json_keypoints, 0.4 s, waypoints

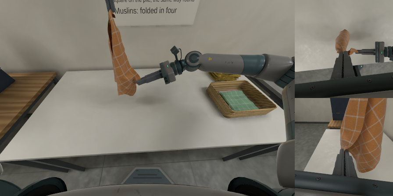R 529 37 247, -7 92 -38, 99 2 -13, 2. L 615 128 516, 0 0 -100, 8 -100 0, 1. Base. Head 0 49. Camera 134 -1 576, 66 0 -75, 0 -100 0
{"right": {"points": [537.3, -73.5, 292.7, 518.3, 37.0, 248.5, 539.9, 37.4, 245.6]}, "left": {"points": [614.6, 128.8, 636.4, 615.5, 117.8, 516.4, 613.7, 139.0, 516.4]}, "base": [0.0, 0.0, 0.000], "head": [-0.001, 0.850]}

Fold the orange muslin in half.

{"right": {"points": [517.3, -104.6, 330.0, 497.7, -3.1, 267.9, 520.4, -2.4, 266.2]}, "left": {"points": [602.7, 132.6, 634.4, 604.6, 122.6, 514.4, 600.6, 142.2, 514.4]}, "base": [0.0, 0.5, 0.000], "head": [-0.001, 0.848]}
